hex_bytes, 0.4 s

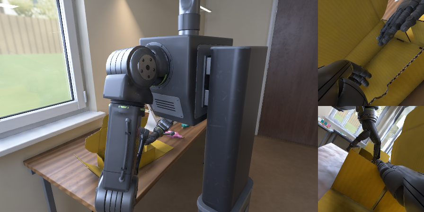R -70 532 889, -27 86 -43, -70 -48 -53, 22, tips 40 90 62, 23 122 80, 3 127 89, -15 122 82, -33 104 71. L -139 496 749, -1 100 1, 64 1 -77, 75, tips 13 7 104, 18 -86 105, 4 -75 107, -11 -86 102, -24 -85 87. Base. Camera 552, 0 29 96, 100 1 0

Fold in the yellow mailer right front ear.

7FB8018038008008009B984D7D67FF7FD7FB80080080080080080F7F18097E881990A85D5C99C3853A450388008008008008008008017CD7FB800800800800800800800800800
